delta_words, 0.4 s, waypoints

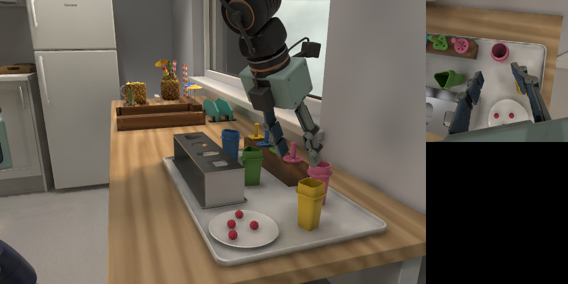R 156 194 592, 36 88 32, 65 0 -76, 62. Camera 323, 0 29 96, 100 1 0

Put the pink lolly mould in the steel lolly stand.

R right 36 up 8 away 19 tipnear 3 cw 15 tipleft 4
